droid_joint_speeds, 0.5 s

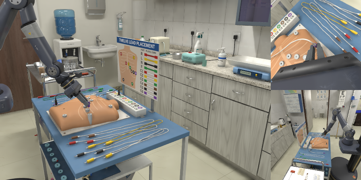R joints 32 47 108 1 -14 -1, 482 -262 128, 52 -33 -79, -53 -85 0, 11. Torso joints 577. Base. Camera 103 -1300 563, 51 79 -32, 84 -55 -1

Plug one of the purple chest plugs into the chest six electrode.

[0.01, 0.07, -0.04, -0.03, -0.03, 0.02, 1.00, 0.000, 0.000, 0.000, 0.000]
